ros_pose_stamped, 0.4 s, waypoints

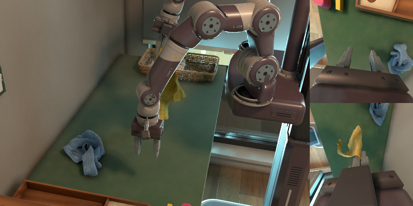R 415 3 1143, 23 13 -96, 95 17 25, 6. L 370 341 931, 0 0 -100, 100 -1 0, 51. Base. Camera 127 1312 1744, 19 -83 -53, -97 -24 2
right_pose: {position: {x: 0.4151, y: 0.0034, z: 1.1430}, orientation: {x: 0.633, y: 0.763, z: 0.124, w: 0.050}}
right_gripper: {position: 0.0060}
left_pose: {position: {x: 0.3698, y: 0.3410, z: 0.9314}, orientation: {x: -0.709, y: -0.705, z: -0.001, w: 0.001}}
left_gripper: {position: 0.0511}
base: {forward: 0.0000, left: 0.0000, turn_left: 0.000}

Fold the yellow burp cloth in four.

right_pose: {position: {x: 0.4169, y: 0.0019, z: 1.1453}, orientation: {x: 0.636, y: 0.759, z: 0.126, w: 0.050}}
right_gripper: {position: 0.0031}
left_pose: {position: {x: 0.3702, y: 0.3411, z: 0.9312}, orientation: {x: -0.709, y: -0.705, z: -0.001, w: 0.000}}
